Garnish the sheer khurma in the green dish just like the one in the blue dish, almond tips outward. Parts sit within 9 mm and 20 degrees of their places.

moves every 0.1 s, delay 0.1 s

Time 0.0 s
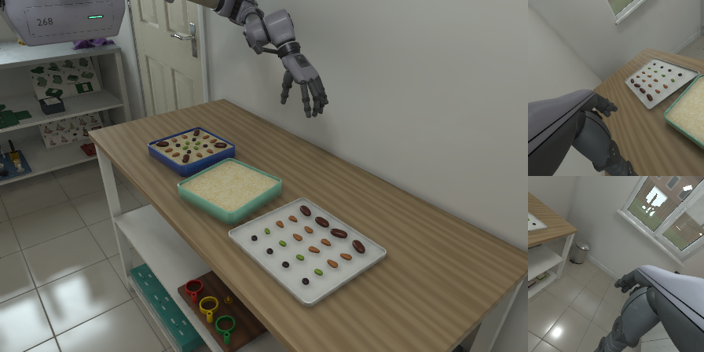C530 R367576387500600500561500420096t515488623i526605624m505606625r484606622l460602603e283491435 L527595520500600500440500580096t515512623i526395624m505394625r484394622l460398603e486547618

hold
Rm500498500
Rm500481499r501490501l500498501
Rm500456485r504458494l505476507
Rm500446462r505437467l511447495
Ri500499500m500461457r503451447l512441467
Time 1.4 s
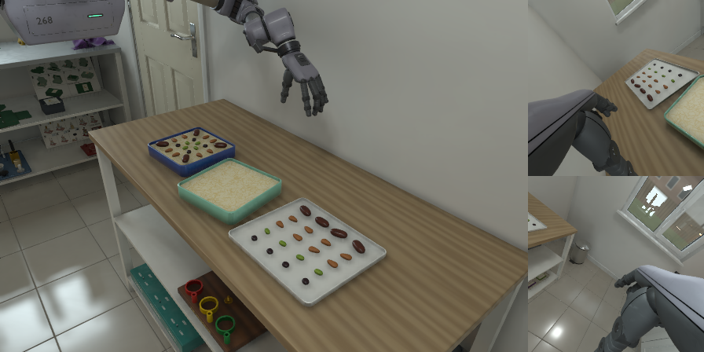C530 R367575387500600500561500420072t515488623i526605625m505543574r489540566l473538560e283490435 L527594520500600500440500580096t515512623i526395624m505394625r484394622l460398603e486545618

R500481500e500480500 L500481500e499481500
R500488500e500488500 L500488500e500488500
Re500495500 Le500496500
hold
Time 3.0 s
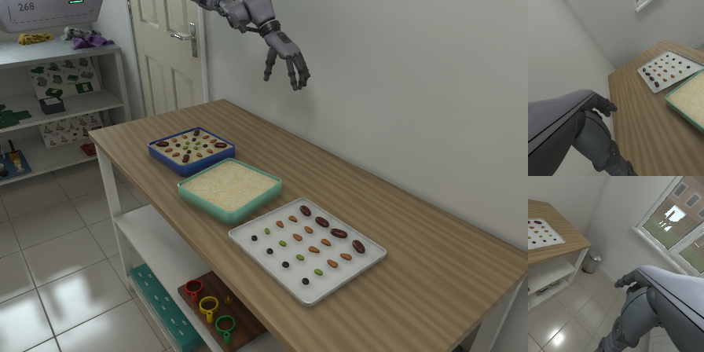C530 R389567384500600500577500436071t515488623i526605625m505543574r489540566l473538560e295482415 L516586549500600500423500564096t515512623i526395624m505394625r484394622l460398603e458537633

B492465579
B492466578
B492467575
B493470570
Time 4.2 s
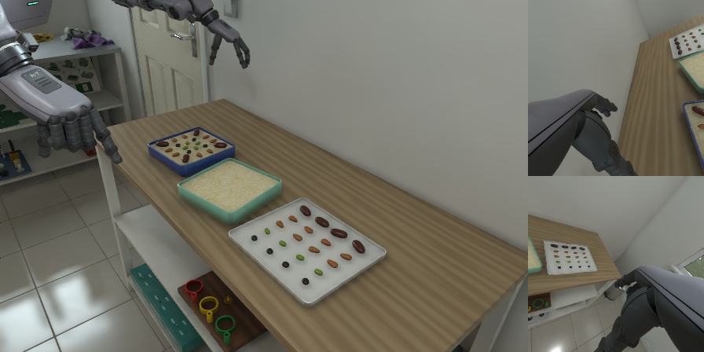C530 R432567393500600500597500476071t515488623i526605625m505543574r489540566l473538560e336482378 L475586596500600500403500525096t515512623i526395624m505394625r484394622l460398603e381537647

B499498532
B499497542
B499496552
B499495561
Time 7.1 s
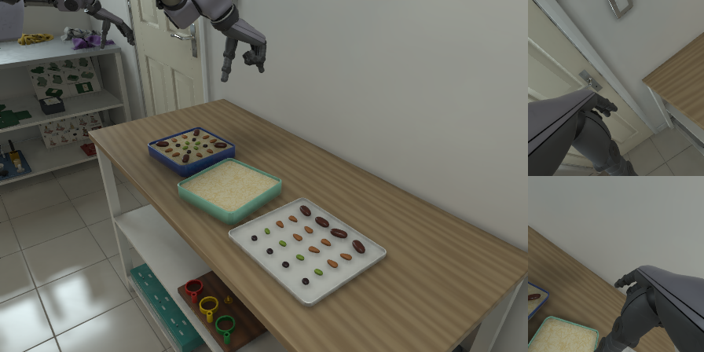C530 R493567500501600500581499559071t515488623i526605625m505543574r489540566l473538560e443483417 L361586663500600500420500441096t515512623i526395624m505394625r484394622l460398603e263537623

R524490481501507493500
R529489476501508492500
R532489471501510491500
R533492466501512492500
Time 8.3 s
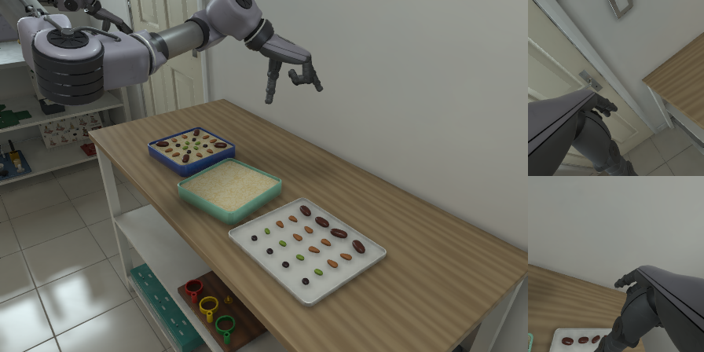C530 R521570467515599498598485516071t515488623i526605625m505543574r489540566l473538560e431537406 L362586663500600500420500441096t515512623i526395624m505394625r484394622l460398603e263537623

R497526503501506507500
R496524507501504507500
R495519509501502507500
R496514509500501506500
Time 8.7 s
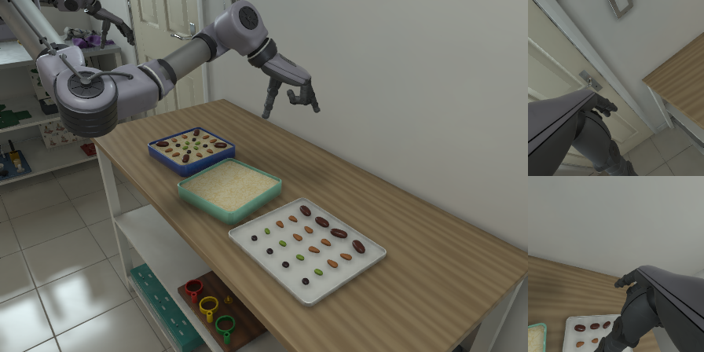C530 R519580469505600500600495508071t515488623i526605625m505543574r489540566l473538560e430555417 L361586663500600500420500441096t515512623i526395624m505394625r484394622l460398603e263537623

R497509507500500504500
R498505504
hold
hold
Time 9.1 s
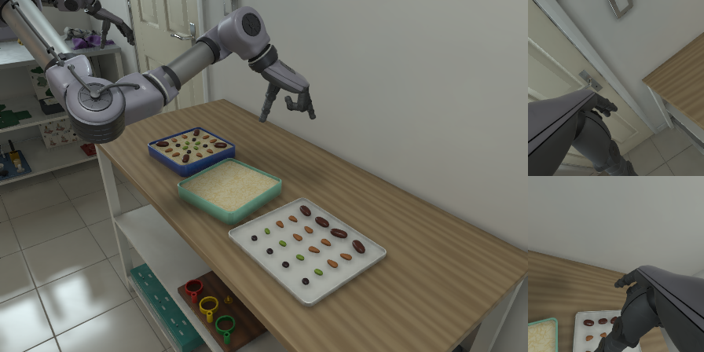C530 R518584471500600500600500508071t515488623i526605625m505543574r489540566l473538560e430561423 L361586663500600500420500441096t515512623i526395624m505394625r484394622l460398603e263537623

hold
R503511498t500503501i500497501
R507524497t500506501i499494501
R509537495500501500500t500509501i499491501
R511542495t500510500i499490500
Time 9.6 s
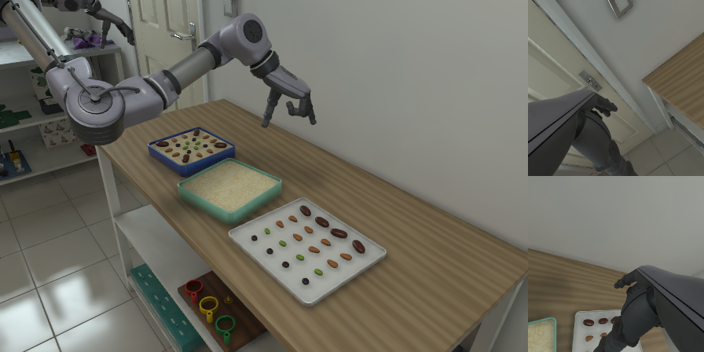C530 R519588470500600500600500508066t515491624i526601626m505543574r489540566l473538560e429564425 L361586663500600500420500441096t515512623i526395624m505394625r484394622l460398603e263537623

R512546494t500510500i499490500
R513546494t500510500i499490500
R513546494t500511500i499490500
R512546494500501499500t500511500i499490500
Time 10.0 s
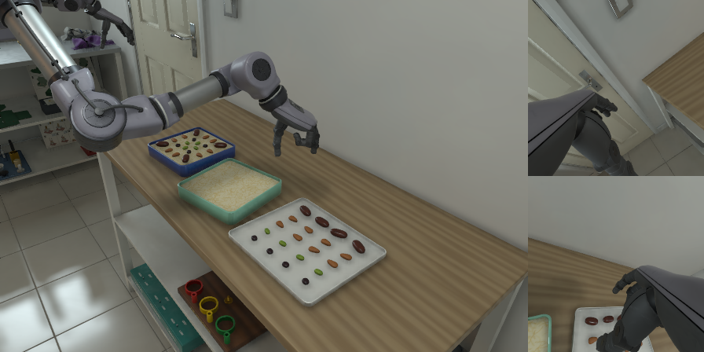C530 R524607468500600500600500507047t515504624i524588626m505543574r489540566l473538560e426571432 L361586663500600500420500441096t515512623i526395624m505394625r484394622l460398603e263537623

R512547494t500511500i499490500
R512545494t500510500i499490500
R511539495t500508500i500495500
R508530496t500507500i500494500
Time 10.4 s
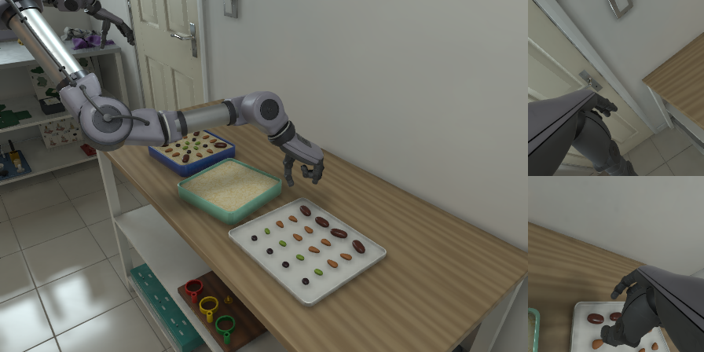C530 R529626466500600500600500506027t515517624i523575626m505543574r489540566l473538560e426576441 L361586663500600500420500441096t515512623i526395624m505394625r484394622l460398603e263537623

R505516497t500501500i500494499
R502506499t501513497i499481495m500500497r500500498l500500498
Rt500501500i500499500m500500499r500500501l500500499
Rt500506499i500497499r500500499
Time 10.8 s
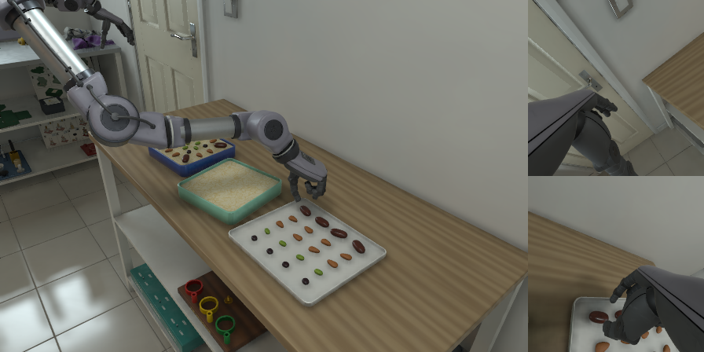C530 R531634464500600500600500506013t516525624i522564624m505543574r489540565l473538559e427576446 L361586663500600500420500441096t515512623i526395624m505394625r484394622l460398603e263537623

R500502500t499496501i501508502m500500502r500500501l500500501
R500513501
R499525503
R499528503
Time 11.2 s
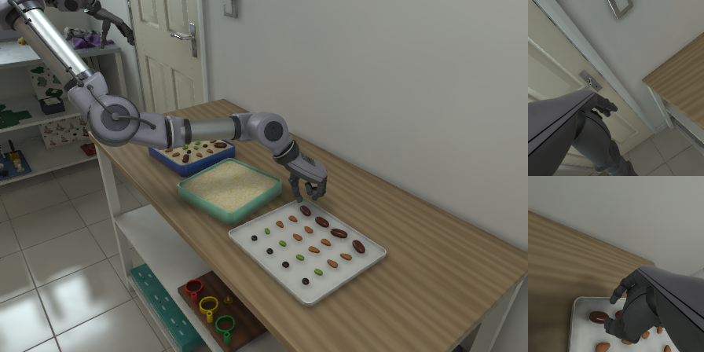C530 R531636464500600500600500506014t515526624i522567625m505543574r489540566l473538559e427577447 L361586663500600500420500441096t515512623i526395624m505394625r484394622l460398603e263537623

R500522501i500501500
R500513500
hold
hold
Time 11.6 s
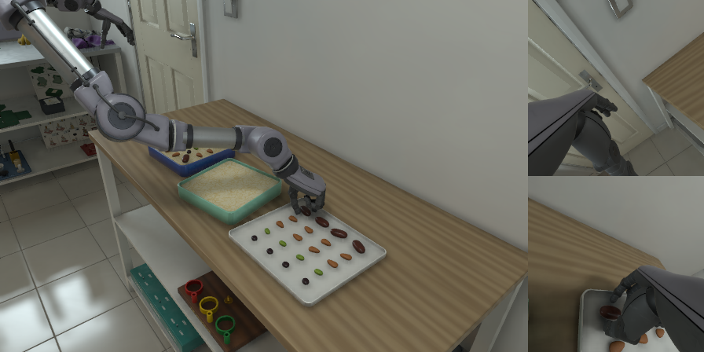C530 R531644465500600500600500506017t515524624i522568625m505543575r489540566l473538559e428577452 L362586663500600500420500441096t515512623i526395624m505394625r484394622l460398603e263537623

hold
R499501499t501503500i500497500
R499499499t501505500i500496500
hold
Rt500504500i500496500
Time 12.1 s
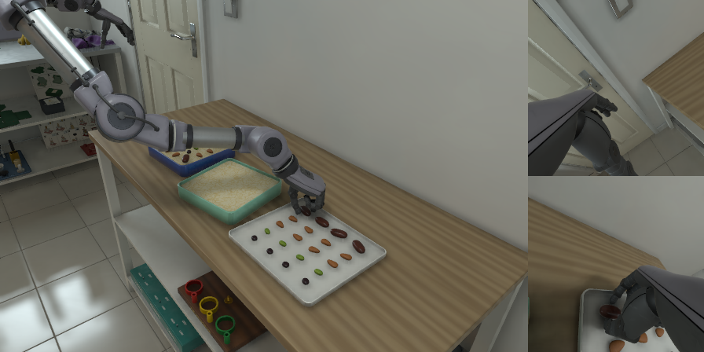C530 R531644465500600500600500506012t515527624i522566625m505543575r489540566l473538559e428577452 L361586663500600500420500441096t515512623i526395624m505394625r484394622l460398603e263537623

R500499500t500503500i500496500
Rt500503500i500496500
Rt500503500i500495500
Rt500502499i500498499m500500499
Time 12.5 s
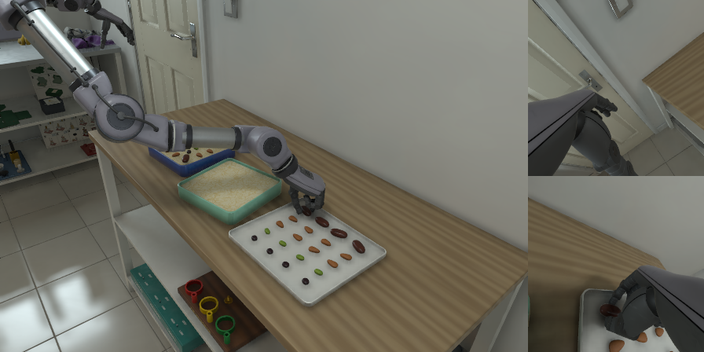C530 R531644465500600500600500506008t515530624i522562626m505543575r489540566l473538559e428577452 L361586663500600500420500441096t515512623i526395624m505394625r484394622l460398603e263537623

R500499500t500503499i500497499m500500497r500500498l500500498
R500493500t500505499i499495499r500500497
R499485501500501500500m500500497r500500497l500500497
R492474507500503500500m500500497r500500497
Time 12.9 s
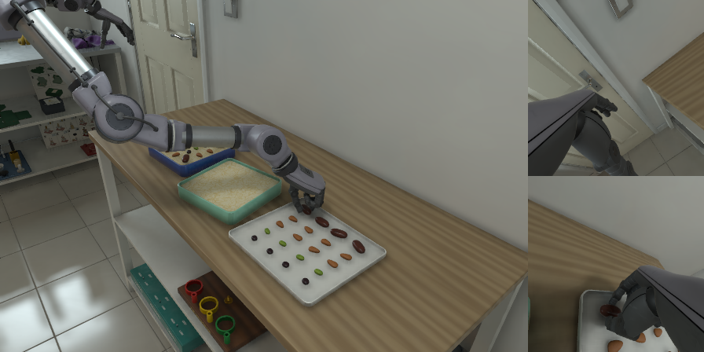C530 R531642465501600500600499506007t515531624i522561626m505543572r489540564l473538557e428577451 L361586663500600500420500441096t515512623i526395624m505394625r484394622l460398603e263537623

R483468514500505500500t501505499m500500497r500501498l500501498
R473470524500506501500r500501498
R465478531500507501500
R460488536500507501500
